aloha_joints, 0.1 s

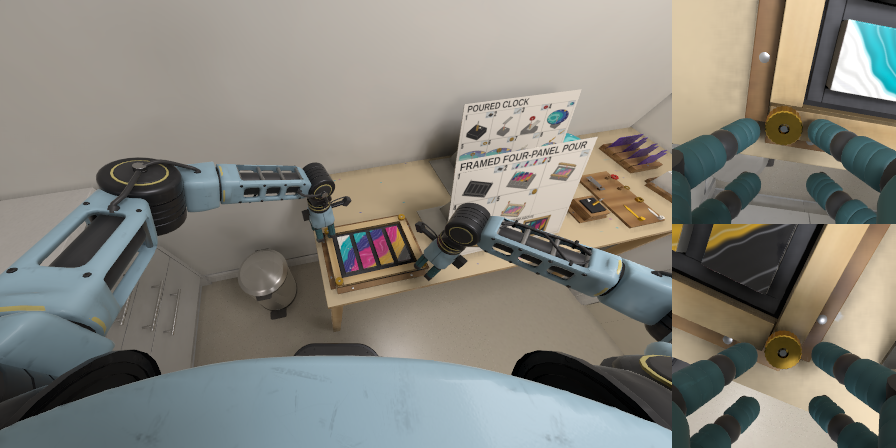R joints 36 66 -65 118 60 -77 102, 366 -266 44, -1 0 -100, 63 -78 0, 31, tips 19 -23 131, 19 24 131, -19 23 131, -19 -23 131. L joints 79 15 -108 76 -96 67 -94, 483 44 43, 0 0 -100, -93 -37 0, 27, tips 18 21 131, 19 -22 131, -19 -22 131, -19 22 131. Torso joints 762. Base. Head 0 57. Camera 124 -1 648, 54 0 -84, 0 -100 0
[1.371, 0.267, -1.893, 1.333, -1.682, 1.167, -1.638, 0.24, 0.018, 0.021, 0.131, 0.019, -0.022, 0.131, -0.019, -0.022, 0.131, -0.019, 0.022, 0.131, 0.621, 1.151, -1.131, 2.057, 1.044, -1.350, 1.776, 0.27, 0.019, -0.023, 0.131, 0.019, 0.024, 0.131, -0.019, 0.023, 0.131, -0.019, -0.023, 0.131, 0.762, 0.000, 0.000, 0.000, 0.001, 1.001]

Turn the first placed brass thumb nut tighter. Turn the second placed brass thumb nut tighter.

[1.372, 0.266, -1.892, 1.333, -1.680, 1.169, -1.647, 0.05, 0.018, 0.011, 0.131, 0.019, -0.011, 0.131, -0.019, -0.011, 0.131, -0.019, 0.010, 0.131, 0.620, 1.151, -1.131, 2.057, 1.044, -1.350, 1.776, 0.27, 0.018, -0.023, 0.131, 0.019, 0.024, 0.132, -0.019, 0.024, 0.131, -0.019, -0.024, 0.131, 0.762, 0.000, 0.000, 0.000, 0.004, 1.000]
